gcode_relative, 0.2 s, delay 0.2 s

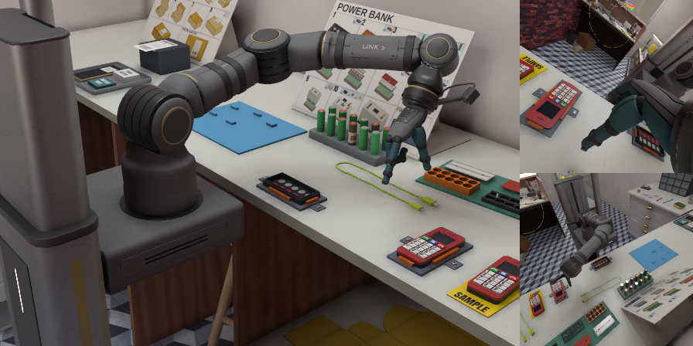R 388 -286 113, -2 -20 -98, -99 10 0, 61, tips 13 -11 103, 13 89 104, 6 37 62. Base. Camera -500 -971 640, 57 70 -44, 78 -63 0

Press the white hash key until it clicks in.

M2
